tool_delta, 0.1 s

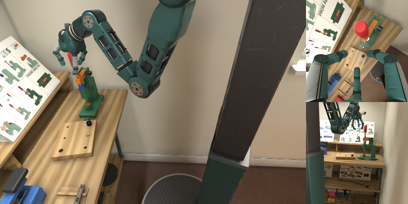R -350 390 710, -35 92 18, 93 36 -3, 56, tips 0 -36 152, 31 18 153, -31 18 152. Base. Camera 1543, -3 65 76, 100 4 0

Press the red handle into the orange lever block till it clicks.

R461505532504497501499t500500500i500500500m500500500 B500500500
